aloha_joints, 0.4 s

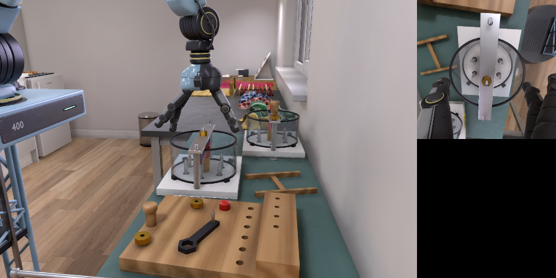R joints 5 28 35 123 -28 35 -133, 546 220 167, 2 1 -100, -100 -4 -2, 152, tips 0 -92 177, 30 124 158, 0 90 178, -30 123 158. Torso joints 528. Camera 731 -689 406, -18 94 -29, 98 18 -1
[0.088, 0.489, 0.610, 2.150, -0.489, 0.616, -2.315, 1.00, 0.000, -0.092, 0.177, 0.030, 0.124, 0.158, 0.000, 0.090, 0.178, -0.030, 0.123, 0.158, 0.528]

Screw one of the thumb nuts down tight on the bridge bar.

[0.103, 0.475, 0.627, 2.144, -0.469, 0.640, -2.330, 0.89, 0.000, -0.079, 0.176, 0.030, 0.124, 0.157, 0.000, 0.077, 0.178, -0.030, 0.124, 0.157, 0.528]
